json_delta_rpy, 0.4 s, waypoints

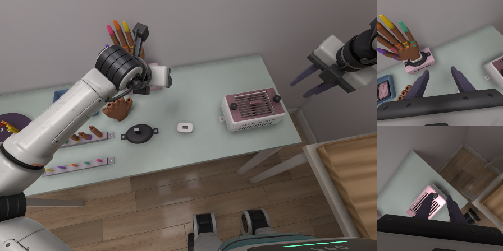R 527 -181 179, 26 1 -97, -74 -64 -20, 42. L 591 267 182, 55 -11 -83, -19 -98 0, 70. Camera 214 187 642, 42 -2 -91, -7 -100 -2

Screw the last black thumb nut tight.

{"right": {"position": {"x": -14.4, "y": -22.9, "z": 30.6}, "rotation": {"roll": -15.2, "pitch": -5.5, "yaw": 38.1}, "grip": 0.62}, "left": {"position": {"x": -0.3, "y": 0.2, "z": -1.2}, "rotation": {"roll": 0.0, "pitch": 0.1, "yaw": 0.0}}}
